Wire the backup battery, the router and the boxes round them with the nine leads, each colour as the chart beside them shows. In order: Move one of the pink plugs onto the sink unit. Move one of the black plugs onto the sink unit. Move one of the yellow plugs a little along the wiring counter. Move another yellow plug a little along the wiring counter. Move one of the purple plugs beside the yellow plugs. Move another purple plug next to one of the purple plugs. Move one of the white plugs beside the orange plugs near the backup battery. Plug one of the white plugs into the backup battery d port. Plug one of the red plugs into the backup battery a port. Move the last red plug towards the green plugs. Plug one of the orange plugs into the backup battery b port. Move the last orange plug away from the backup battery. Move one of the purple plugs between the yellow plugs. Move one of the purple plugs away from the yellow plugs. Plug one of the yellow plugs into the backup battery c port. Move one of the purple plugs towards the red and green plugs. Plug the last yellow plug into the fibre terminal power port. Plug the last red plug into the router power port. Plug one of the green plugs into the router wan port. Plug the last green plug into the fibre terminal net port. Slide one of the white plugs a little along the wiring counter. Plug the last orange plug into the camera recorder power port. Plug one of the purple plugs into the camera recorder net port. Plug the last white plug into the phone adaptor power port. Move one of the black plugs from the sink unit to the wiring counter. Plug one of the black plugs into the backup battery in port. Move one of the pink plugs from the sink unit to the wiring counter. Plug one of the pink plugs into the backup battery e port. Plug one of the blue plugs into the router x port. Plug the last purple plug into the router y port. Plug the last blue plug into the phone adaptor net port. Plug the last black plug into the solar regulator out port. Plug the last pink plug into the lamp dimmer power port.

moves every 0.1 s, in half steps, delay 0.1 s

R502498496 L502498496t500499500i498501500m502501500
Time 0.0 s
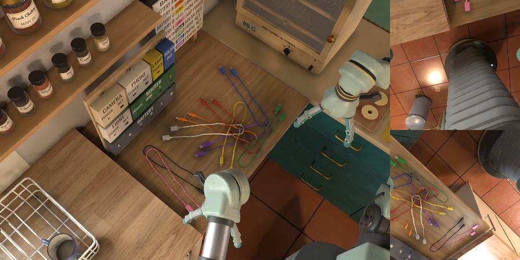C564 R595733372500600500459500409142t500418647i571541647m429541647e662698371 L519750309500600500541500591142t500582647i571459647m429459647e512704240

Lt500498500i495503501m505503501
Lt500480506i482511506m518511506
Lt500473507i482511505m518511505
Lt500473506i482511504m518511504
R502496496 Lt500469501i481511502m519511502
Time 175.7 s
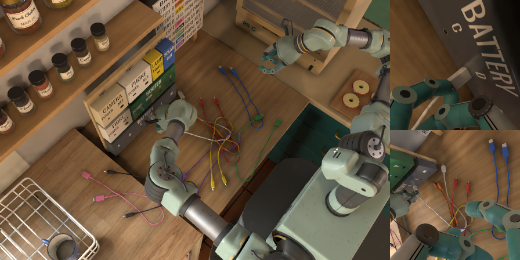C564 R562765447437576516574565481033t500528602i520511647m480511647e667739436 L471819418460584536433446551020t500472602i508490645m492490645e483748331

Li503499500m495497500
Li501502501m499502501
Lt500500501i500504501m501504502
Lm501505501
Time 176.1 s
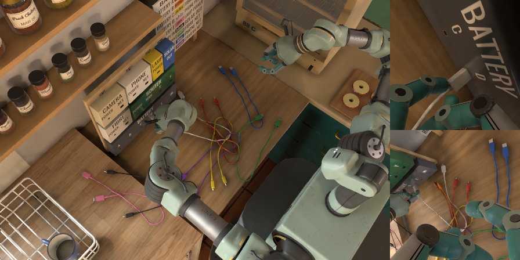C564 R562765447437576516574565481033t500528602i520511647m480511647e667739436 L471820418460584536433446551023t500473599i511490646m487489646e483748331

hold
Lt500499502i500501500m501502500
hold
Lt500499502
Lm500501500
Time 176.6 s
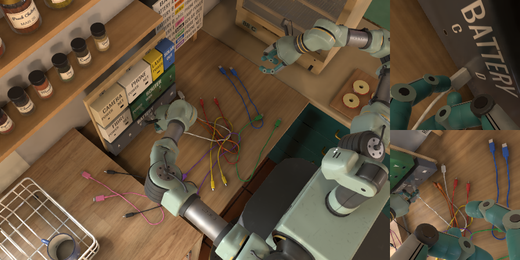C564 R562765447437576516574565481033t500528602i520511647m480511647e667739436 L471820418460584536433446551021t500472602i511492646m488492647e483748331

Lt500500499m501502500
Lt500501498m501503499
L502492496
L505484491m501503499
L512470487
L524456482501504502500t500500501m500499500
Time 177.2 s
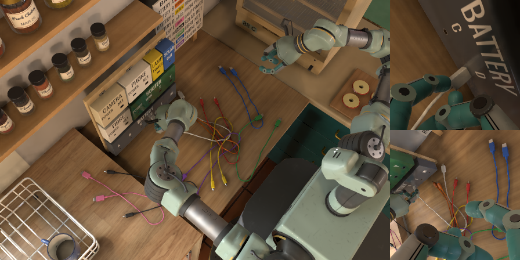C564 R562765447437576516574565481033t500528602i520511647m480511647e667739436 L471819418460584536433446551020t500472600i511493646m489495646e483746330

L543450490501510502500
L562454500503520503500t500499502
L584464516502530506500
L600480529504542507500t500500498
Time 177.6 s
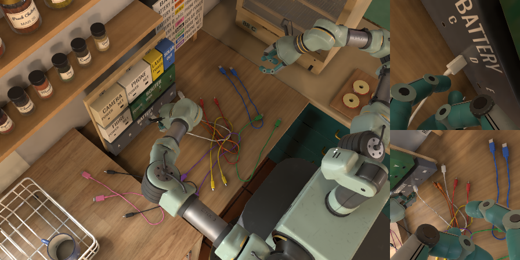C564 R562764447437576516574565481033t500528602i520511647m480511647e667739436 L478812417461583539437445554020t500472602i511493646m489494646e482741329

L610492538505548506500e526496531
L613502541505550506500e527508532
L613510541508550506500e528518534
L610520541508550506500e528532534
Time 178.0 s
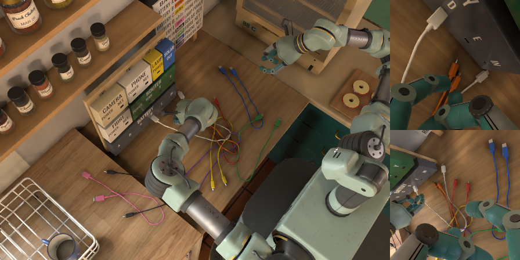C564 R562765447437576516574565481033t500528602i520511647m480511647e667739436 L495810424469581550455441567020t500472600i511493646m489494646e486741334

L602534537508550506500t500500501e526538528
L586544537507548505500
L566548528507540505500t500500502
L541540521507530502500t500500502
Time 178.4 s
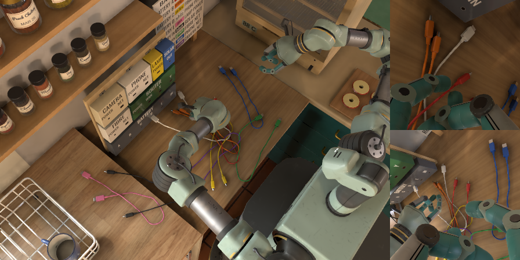C564 R562765447437576516574565481033t500528602i520511647m480511647e666739436 L511816431481578560476437574020t500472600i511493646m489494646e490747338

L525526511506518500500
L510514502503510500500t500500498
hold
hold
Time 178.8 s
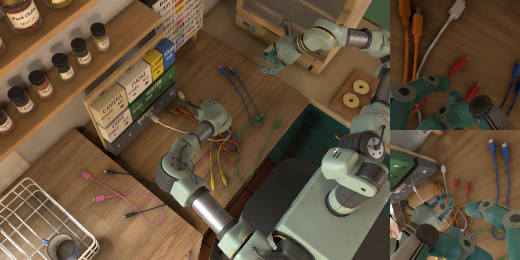C564 R562765447437576516574565481033t500528602i520511647m480511647e666739436 L516821433487576563484436575020t500472601i511493646m489494646e491751339

hold
hold
L498504507t500500501
L496514517499500498500
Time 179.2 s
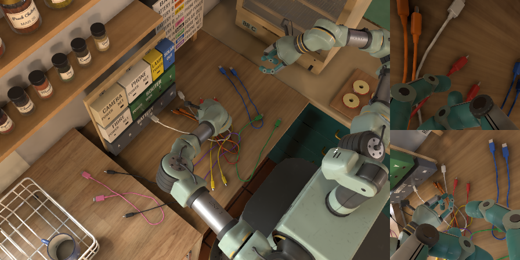C564 R562765447437576516574565481033t500528602i520511647m480511647e666739436 L516821434487576563485436575020t500472600i511493646m489494646e491751339

L494526531t500500502
L494536536496500498500t500500502
L496538532
L497536521t500500498
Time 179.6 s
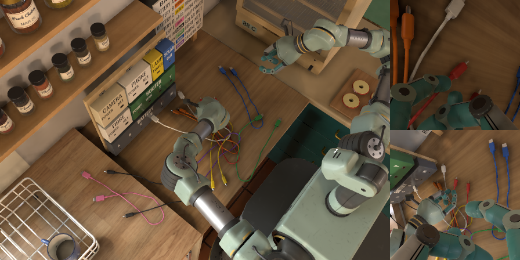C564 R562765447437576516574565481033t500528602i520511647m480511647e666739436 L515827439488578562484437576020t500472602i511493646m489494646e495756342

L497526513
L496514508
hold
Li502500501m499499501
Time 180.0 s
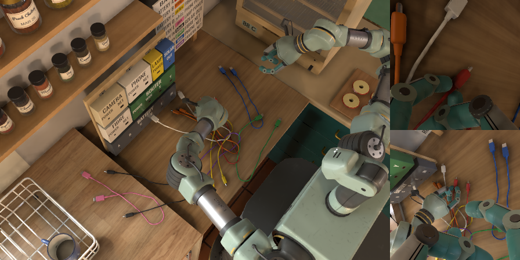C564 R562764447437576516574565481033t500528602i520511647m480511647e666739436 L514830441488578562485437576019t500472600i510494646m489494646e497759343

Lt500500501i503499502m499498501
L502500499i504498503m498497502
Lt500500502i505497503m497496503
Lt500500502i505496503m496495503
L500502497i505494503m495495503
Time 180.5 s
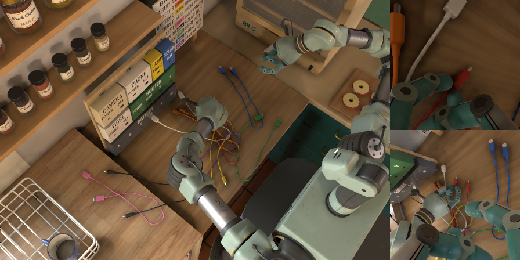C564 R562764447437576516574565481033t500528602i520511647m480511647e666739436 L514830442488578562485437576019t500472602i512494647m490494646e497759344

Lt500500499i486506493m513507493
Lt500500497m514508492
hold
Li489502495m511502494
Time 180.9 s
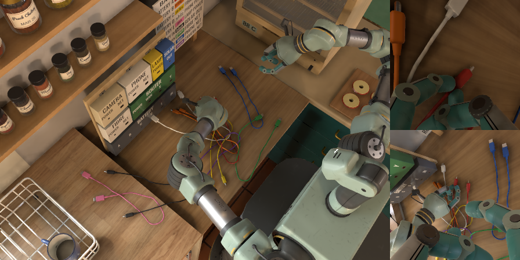C564 R562765447437576516574565481033t500528602i520511647m480511647e666739436 L514831442488578562484437576015t500472599i509498645m492498645e498759344

Li490500495m511500495
Lt500500501
Lt500500502
Lm510501495
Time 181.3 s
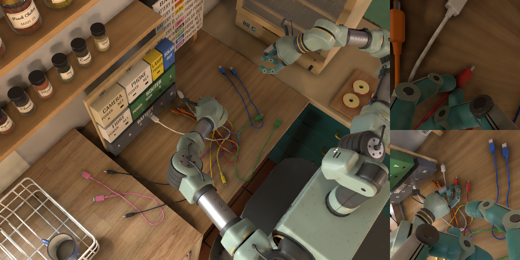C564 R562765447437576516574565481033t500528602i520511647m480511647e666739436 L514831442488578562485437576015t500472600i510498645m492497645e498759344

Lt500500502i489500495
hold
hold
hold
L500490497
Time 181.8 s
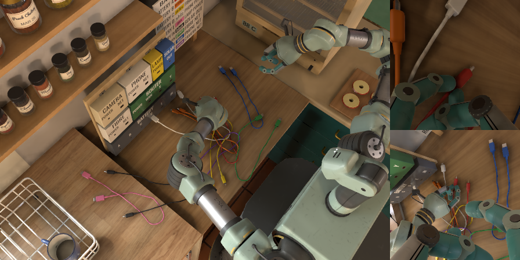C564 R562765447437576516574565481033t500528602i520511647m480511647e666739436 L514831442488578562484437576015t500472602i510497645m492497645e498759344

L500480497
L496466495500496500500
L489454491501492502500
L475450477503482500500
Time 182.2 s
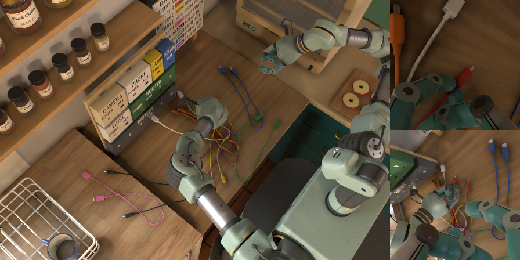C564 R562765447437576516574565481033t500528602i520511647m480511647e666739436 L513827442487578561483437576015t500472602i509497645m492497645e497756343

L460452458506474500500
L444458440507462502500
L434464425508456504500
L431468417509450505500e462462464
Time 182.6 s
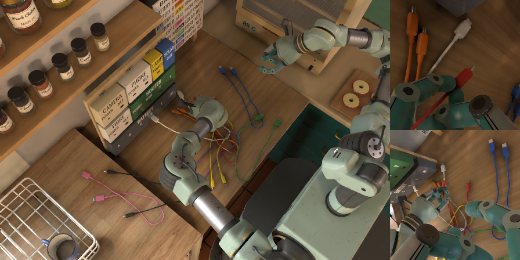C564 R562765447437576516574565481033t500528602i520511647m480511647e666739436 L506820434475576561471435570015t500472602i509497645m492497645e491751339

L430470413509450505500
L432472413509450505500
L431474412508450506500
L431476412506448508500e483466480
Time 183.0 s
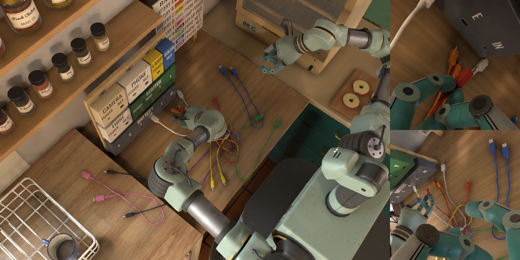C564 R562765447437576516574565481033t500528602i520511647m480511647e667739436 L494816420458572555455430556015t500472602i509497645m492497645e485745333

L428476411506448508500e493452488
L430476413506448508500e495448488
L430478413505448509500
L430480413505448509500
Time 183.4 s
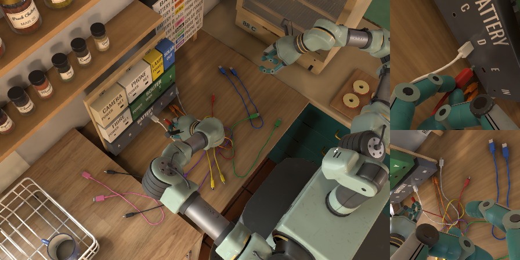C564 R562765447437576516574565481033t500528602i520511647m480511647e667739436 L482813406441568543445427539015t500472602i509497645m492497645e483737330

L430480413503448510500
L427480413503450510500
L426482416503450510500
L425480417503450510500
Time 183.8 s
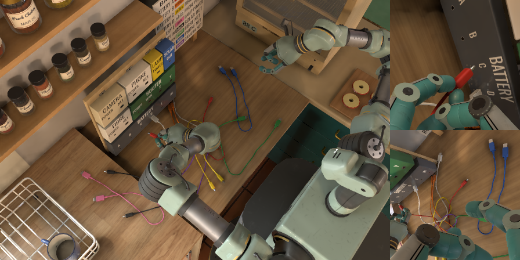C564 R562765447437576516574565481033t500528602i520511647m480511647e666739436 L470810392427564526440423521015t500472602i509497645m492497645e481734327

L425482420502448509500
L422480422501448510500
L420480423501448510500
L420480429501452510500
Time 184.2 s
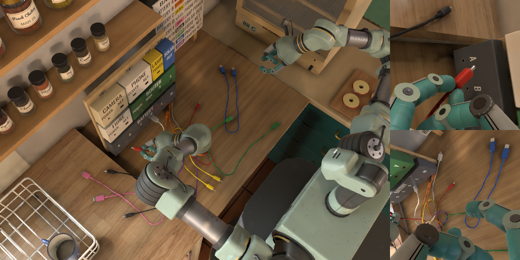C564 R562765447437576516574565481033t500528602i520511647m480511647e666739436 L458807380420560505441420504015t500472602i509497645m492497645e480732324

L423482437501456510500
L436488449500466506500
L454494463
L474502478499502496500
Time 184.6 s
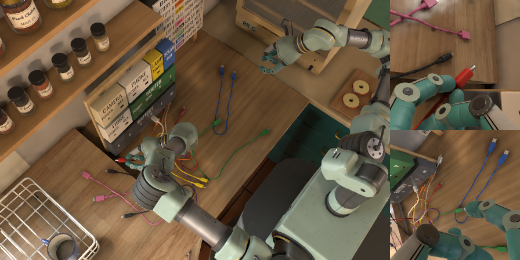C564 R562765447437576516574565481033t500528602i520511647m480511647e666739436 L447805371418556488444417491015t500472602i509497645m492497645e478732321

L491510492501522492500
L503516503501538486500
L509520508500544484500
L512522511499548483500
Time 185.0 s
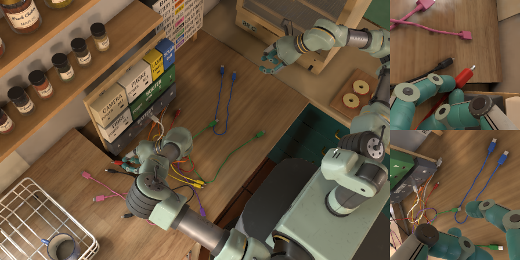C564 R562765447437576516574565481033t500528602i520511647m480511647e667739436 L446808371421561500439421500015t500472602i509497645m492497645e474733314

L513522510499548483500e471512444
L513522512499550483500e471514441
L513522512497550481500e475516445
L513524512496550483500
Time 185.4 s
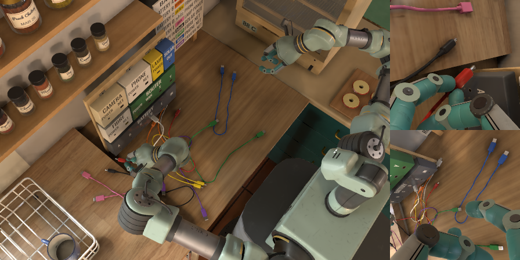C564 R562764447437576516574565481033t500528602i520511647m480511647e667739436 L448812374430568519434427519015t500472602i509497645m492497645e469734305

L513524512494548484500
L512524511493548485500
L509522514493544485500
L500520516495536488500
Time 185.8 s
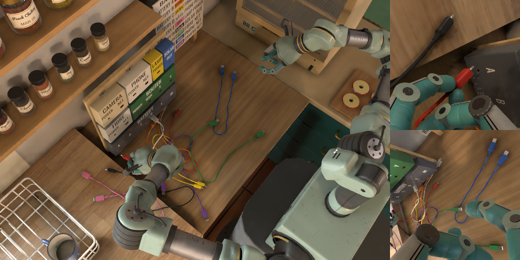C564 R562765447437576516574565481033t500528602i520511647m480511647e667739436 L450816376443575533436434539015t500472602i509497645m492497645e466737298

L491520518498526491500
L486516514499516496500
L486510512
L492504506
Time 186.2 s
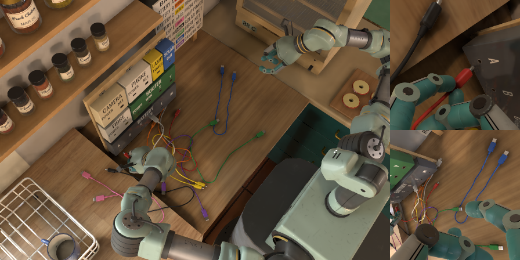C564 R562765447437576516574565481033t500528602i520511647m480511647e667739436 L449819379450578538438437547015t500472602i509497645m492497645e466740296

L497502503
L499498498500500500500
L500498497
hold
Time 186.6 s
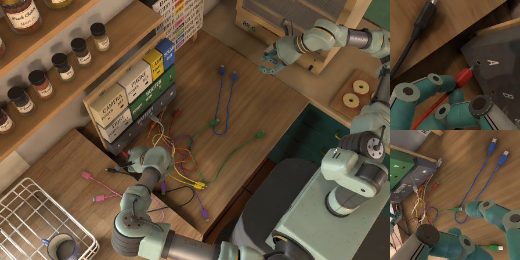C564 R562765447437576516574565481033t500528602i520511647m480511647e667739436 L448820380450578539439437548015t500472602i509497645m492497645e466741296

hold
L497498500500502500500
L494500502501504502500
L492502506503506503500
L492502506
L494500505503504503500
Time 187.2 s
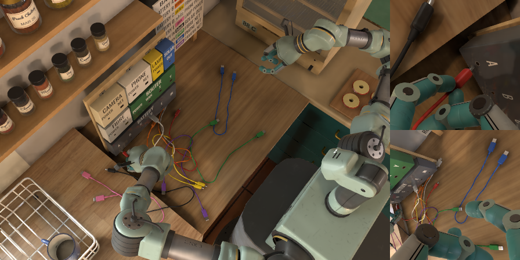C564 R562765447437576516574565481033t500528602i520511647m480511647e667739436 L447820381450577540440436548015t500472602i509497645m492497645e466742296

hold
hold
hold
hold
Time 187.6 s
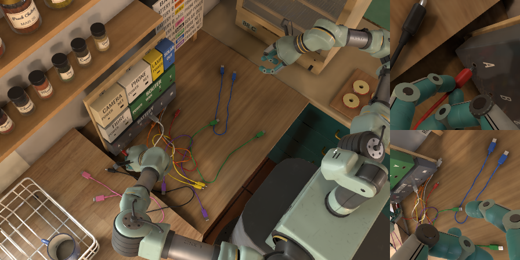C564 R562765447437576516574565481033t500528602i520511647m480511647e667739436 L447820382450576541441435549015t500472602i509497645m492497645e466742296

hold
L499500498
L497504500503500500500
L495506504
